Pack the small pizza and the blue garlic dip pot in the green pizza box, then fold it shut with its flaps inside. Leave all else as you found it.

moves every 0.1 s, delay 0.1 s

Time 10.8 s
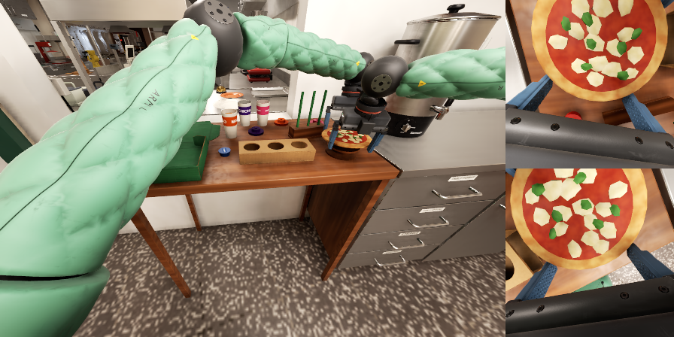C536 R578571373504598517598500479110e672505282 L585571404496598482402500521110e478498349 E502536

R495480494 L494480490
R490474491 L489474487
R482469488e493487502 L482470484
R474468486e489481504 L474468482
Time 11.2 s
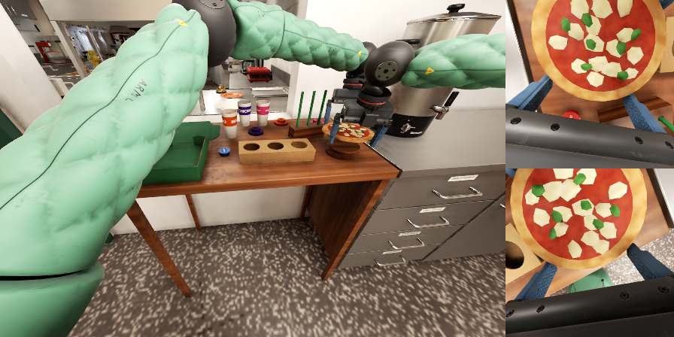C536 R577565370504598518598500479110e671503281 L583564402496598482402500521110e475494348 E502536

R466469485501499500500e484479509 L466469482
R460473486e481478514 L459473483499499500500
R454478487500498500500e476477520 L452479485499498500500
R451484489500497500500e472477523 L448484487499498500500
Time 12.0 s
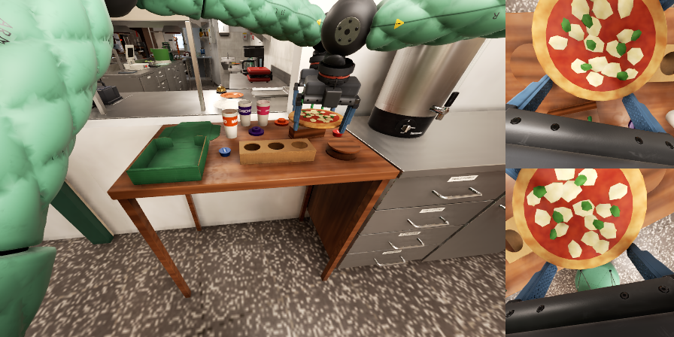C536 R542548360504598518599499484110e653482293 L547548391498598482401501515110e439475342 E502536

R446497494501496500500e460484530 L442498493499497501500
R447498495501497500500e459485529 L443498494499497500500
R446499496500497501500e457486530 L443499494500497500500e455500491
R447500496500497501500e456489529 L443499495500497500500e457501490
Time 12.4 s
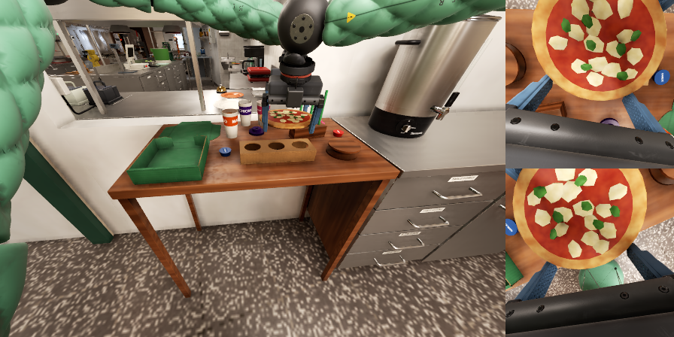C536 R523548358503598519599499488110e637474303 L526548389498598481401500511110e418472338 E502536

R448501496501497500500e455491528 L444500495499497501500e457504490
R447501497501497500500e452492528 L443501495499498501500e457507490
R445502498500497500500e450493527 L442502496499498501500e456508489
R445502498500497500500e449495526 L442502496500497500500e456509487
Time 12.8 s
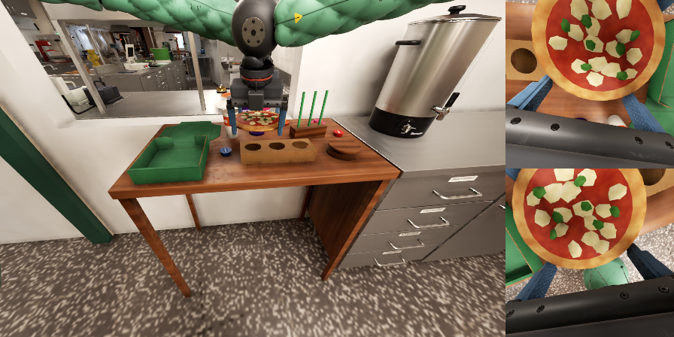C536 R499549357502598519600499493110e619468313 L501549388499598481400500506110e398472332 E502536

R446504498500496500500e450498525 L443503496500497500500e458511487
R446504498501496501500e450500524 L444503496500497500500e459512486
R448504499501497501500e451502522 L445505497499497501500e462513487
R448505499501496501500e450504522 L445506497499496501500e462515486
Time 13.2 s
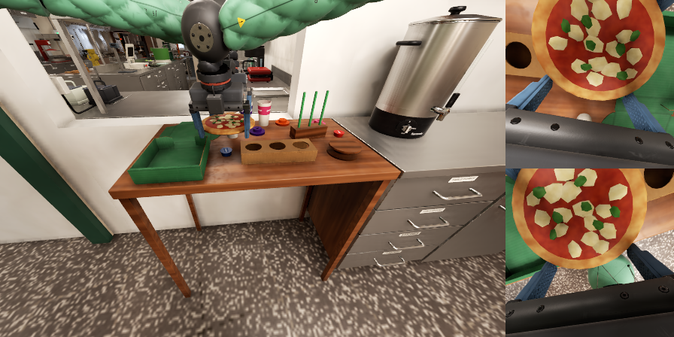C536 R480551356501598518600499498110e599465321 L481550387500598482400501503110e380474324 E502536

R449507499501496501500e450507520 L445506498499496501500e459522488
R450509499501496500500e451509519 L446507498500496500500e456533491
R451511499500496500500e451511518 L447511498500496500500
R453513499500496501500e453513517 L449513498500496500500e462532489
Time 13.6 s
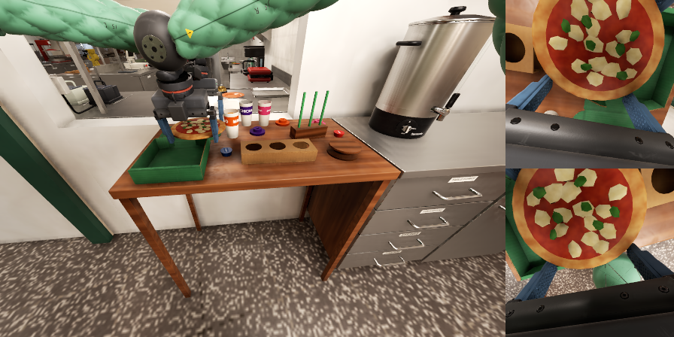C536 R457555355500598519600499504110e579465328 L455554387501598481400501497110e361482316 E502536

R459515499501496501500e458514516 L455515498499496501500e465537493
R466515500501496501500e463514514 L463515498499496501500e471534495
R473514500 L470515498e479524494
R481512500500498501500 L479512498500498500500
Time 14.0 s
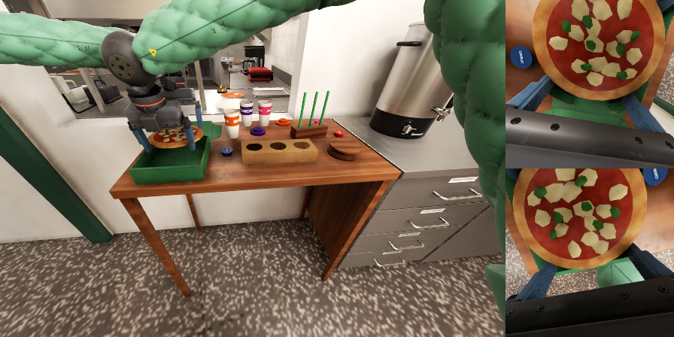C536 R440562355499598518600499509110e563469332 L437561387502598481400500491110e347495311 E502536

R489509499 L487509498
R495505500 L494505499
R498502500
hold
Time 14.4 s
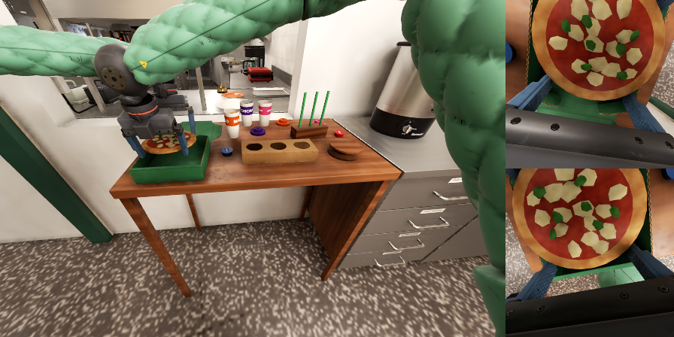C536 R436566355498598518599500510110e557471334 L432565387502598481401500490110e342499308 E502536

hold
hold
R503504499 L503504498
R504512499499500500500 L504511497501500500500
R504521499497500500500 L504521498504500501500
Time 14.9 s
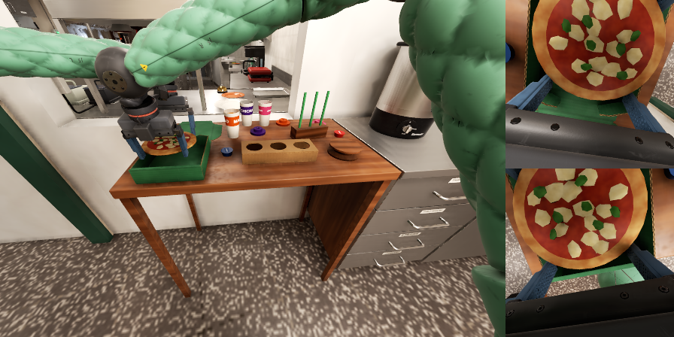C536 R436567355498598518599500510110e556472335 L432567387502598481401500490110e342500308 E502536

R503527499494500499500 L503528498506500501500
R503528499493500499500e493524517 L502529498507500501500e494518504
R502525499494501499500e493522515 L501524499506500501500e492523505
R502517498497501500500 L501517499504501500500e495519506
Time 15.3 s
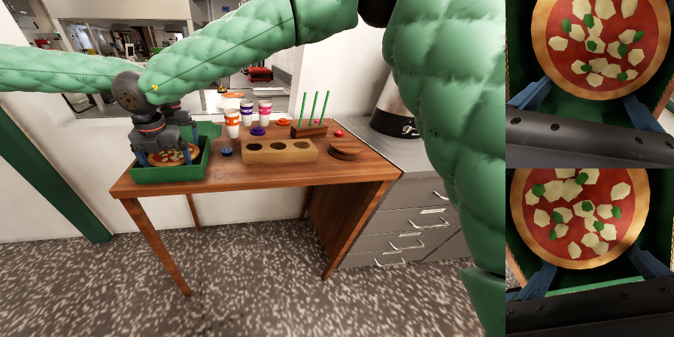C536 R436578355499600509599500511110e555479340 L433578386501600491401500489110e340504308 E502536

R502510497499501500500 L501510501502501500500e499512506
R503503495500500500500 L501503503
R503500494 L501500504
R502500495 L501500503
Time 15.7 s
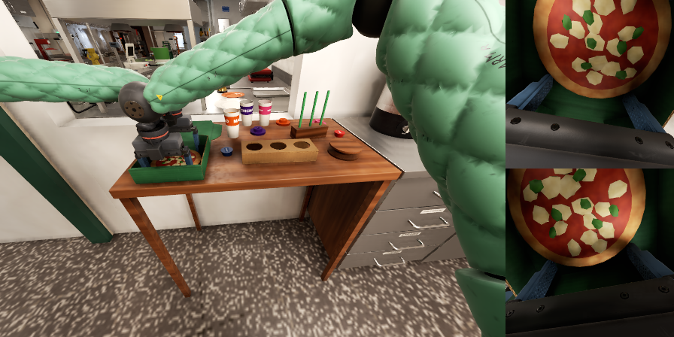C536 R437582353499600507599500511110e555482342 L433582388501600493401500490110e338509309 E502536

R501501496 L501501502
hold
hold
hold
R501494499 L500494500
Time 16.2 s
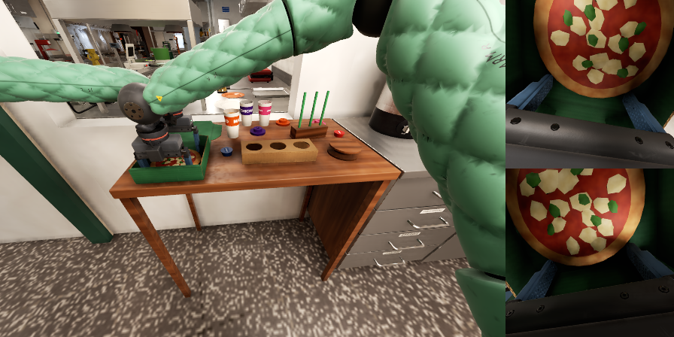C536 R437583353499600507599500510110e555482342 L433583389501600493400500490110e338509310 E502536

R501486499 L500485500
R501472499500501500500e502494497 L500472500500502500500
R503464499500502500496e504490494 L500463501500506499500
R507464503501504500500e506489493 L498463505501516498500
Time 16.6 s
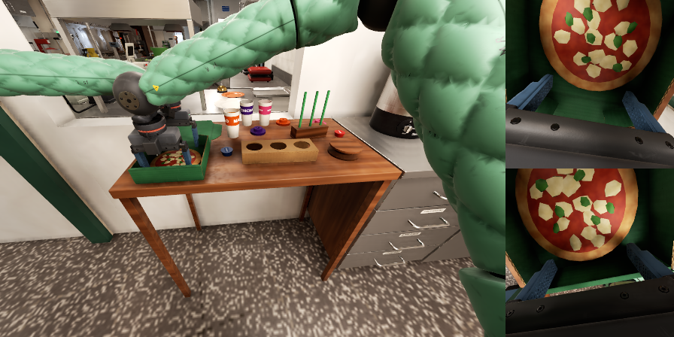C536 R437578353500600507600500510110e556480340 L432578389501600493400500491110e339507309 E502536

R510473507501507500492 L495473509501527497495
R514482513501510499500 L490483515501536496500e501508506
R517489515501512499495 L487490519501543496495e500512508
R519495515502512500500 L486494521502546496500e500514509
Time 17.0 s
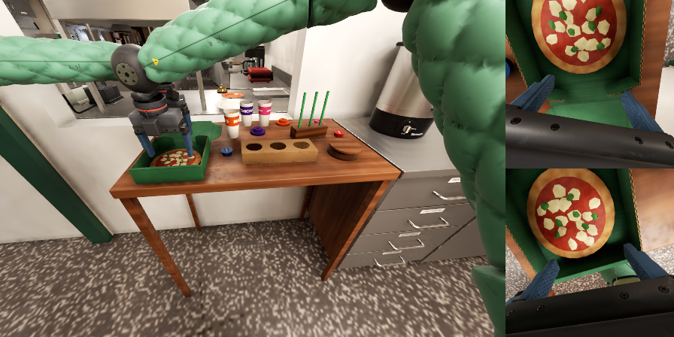C536 R441566357501600508600499498097e560474337 L429566394503600493406505533102e338507309 E502536

R520496515502512500495 L487495520502546495500e501514510
R521496516502512499500 L487496520503547495500e501515510
R520496515502512499495 L487497520504546496495e501515510
R519498515502512499500 L486498521504546497500e502514510
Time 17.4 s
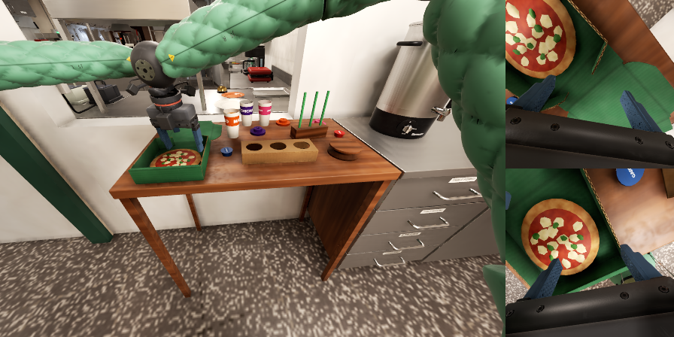C536 R449565364503599510598499481087e565472334 L423564403505600494447508584097e337512310 E502536

R520498516501513500496 L485498521504546497497e502514510
R520498516501512500500 L486498521504546497500e503512510
R520499516502512499495 L486498521505546498500e503512510
R519500515502512499500 L486499521505546498500e504511510
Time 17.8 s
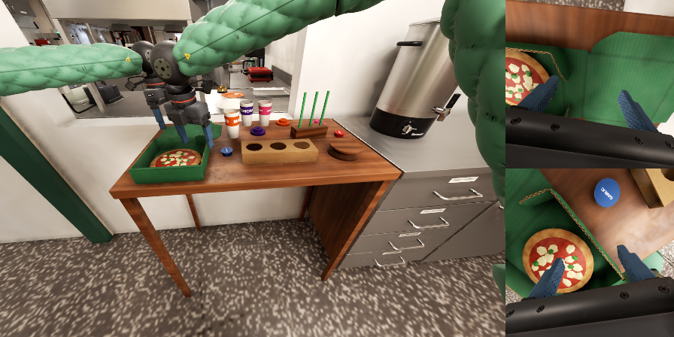C536 R457565371506599511593499464078e570470333 L417564412506600496511504599094e337517313 E502536

R520500515502512499495 L485500520505546499495e505511511
R520501515502512500500 L486501521505547500500e506510512
R520502515502513500496 L487502521505547500497e507510513
R520504516502513500500 L486504521504547500500e507511513
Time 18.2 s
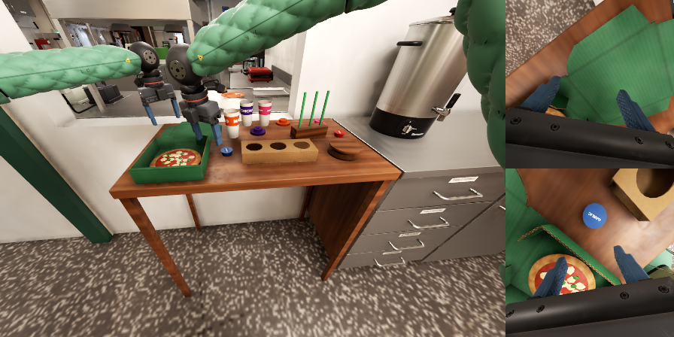C536 R464565376509599512586499450073e573468331 L411565420506600498564498577089e338520315 E502536

R520507516502512499497 L485507521504545501500e508512514
R519512515501509499500 L486513520503537502500e508512514
R518517513501507500500 L487517519503528501500e508514515
R514518509501504500500 L490518514502516501500e507512513
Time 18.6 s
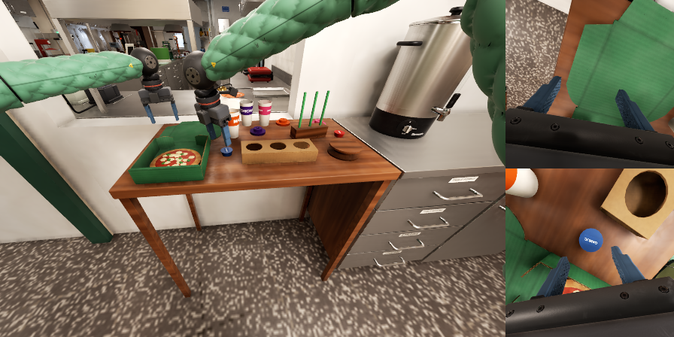C536 R472570384512599512576499435066e575468331 L404570430504600500598496520086e340524319 E502536

R509515506 L493515509501507500500e505510509
R504507502 L498507503
hold
hold
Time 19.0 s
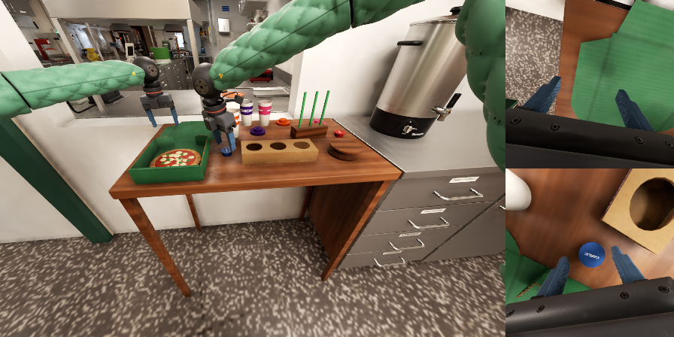C536 R475576387512598513574500433066e576471332 L401576434505600500599495510086e341527320 E502536

hold
R501499499
hold
R502500499
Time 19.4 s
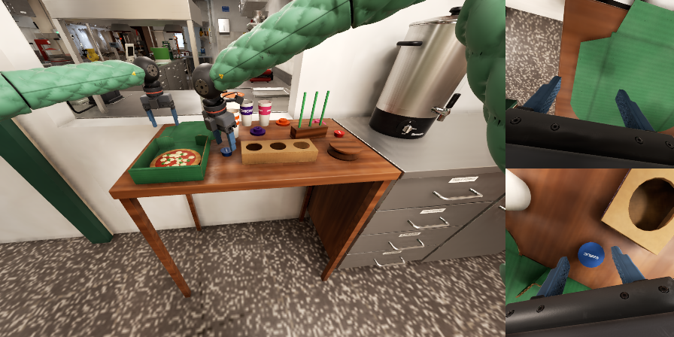C536 R475576387512598513574500433066e576471332 L401576434505600501599495510086e340527321 E502536

L503498499
R503499499
hold
hold
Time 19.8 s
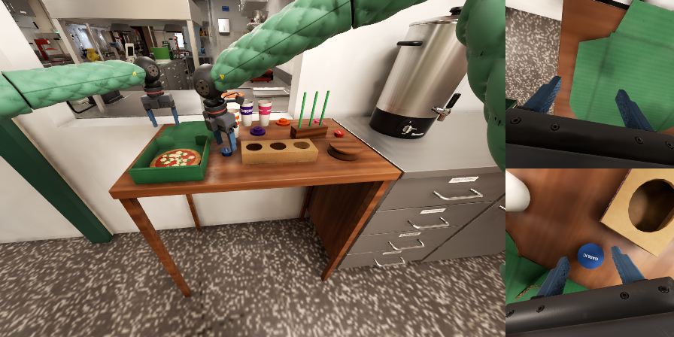C536 R476576387512598513574500433066e576471332 L402576434505600501599495510086e341527321 E502536

hold
R500501498500500500497
R500505498500501500491
R501509498
R501512498
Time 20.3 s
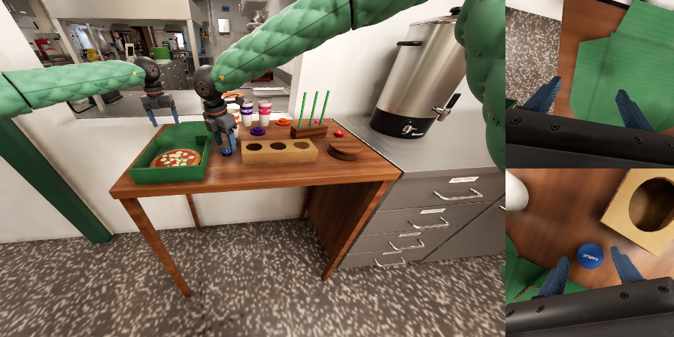C536 R476577386512598513574499433057e576471333 L402576434505600501599495510086e341527321 E502536

R501511498
R500508499
hold
R501500499500500501497
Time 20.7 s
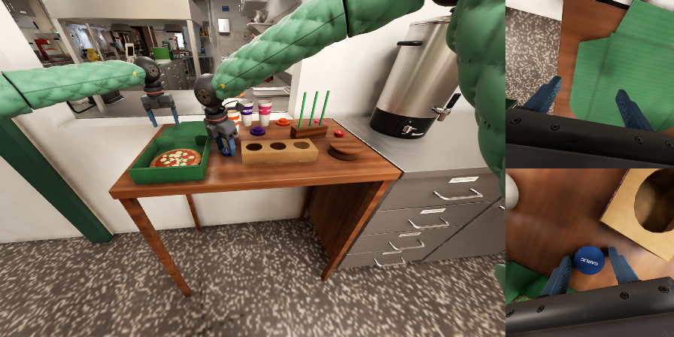C536 R476582386512598513574499432057e575473334 L402576434505600501599495510086e341527321 E502536

R501498498500500501482
hold
hold
hold
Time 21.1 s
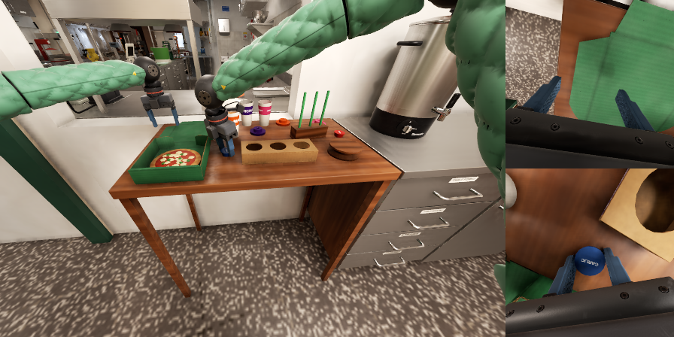C536 R476582386511599512574500433044e576473335 L402576434505600501599495510086e341527321 E502536

R501498499500500500495
R501494499
R501489499
R501486499e496500500
R501487499
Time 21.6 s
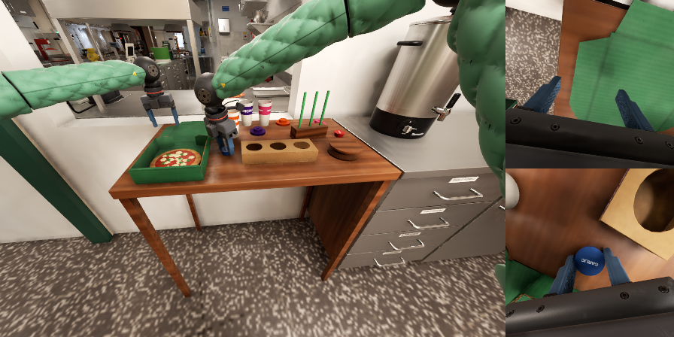C536 R476580386512599512574500433042e576473334 L402576434505600501599495510086e341527321 E502536

R501491499
hold
hold
hold
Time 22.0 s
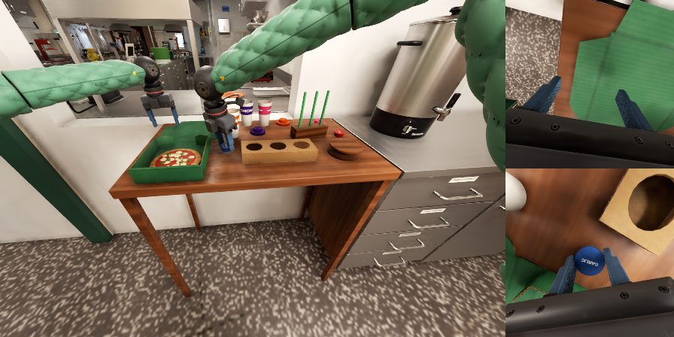C536 R476577386512599512574500433042e576471333 L402575434505600501599495510086e341527321 E502536

R500492499
R497485500500501500500
R490476501500503500500
R482471503500505500500
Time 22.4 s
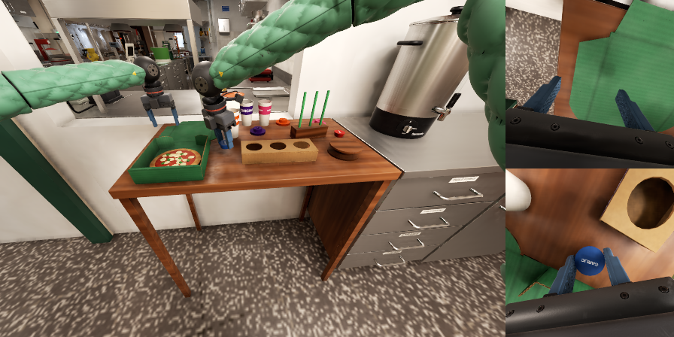C536 R475575386512599512573500432042e576470332 L402575434505600501599495510086e341527321 E502536

R471473505501507500500e467499503
R463480507501508500500e457503506
R459489507500507500500e453509509
R461496507500506500500e456514511
